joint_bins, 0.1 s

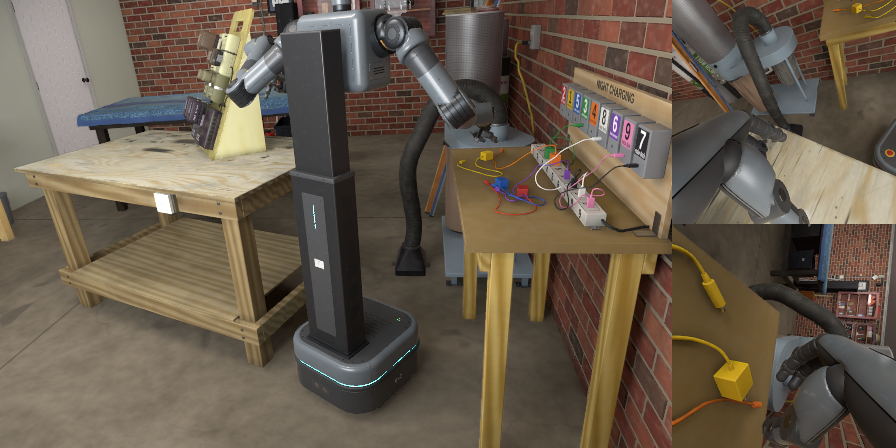R joints -5 43 -25 104 32 -21 -58, 571 -282 945, 72 -26 -64, 34 94 0, 44, tips 17 17 123, 26 77 125, 6 77 125, -13 40 67. L joints -44 31 63 132 87 -101 -34, 181 521 1141, -21 -4 -98, -92 34 18, 71, tips 17 13 122, 29 -104 124, 6 -44 75, -13 -40 67. Torso joints 838. Base. Camera -1244 -1138 1438, 66 64 -39, 67 -74 -8

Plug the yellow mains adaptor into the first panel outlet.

127 127 127 127 127 129 127 117 128 128 128 128 128 128 128 128 128 128 128 128 128 128 128 128 128 128 128 187 128 128 128 128 128 128 128 128 128 128 128 128 128 128 128 128
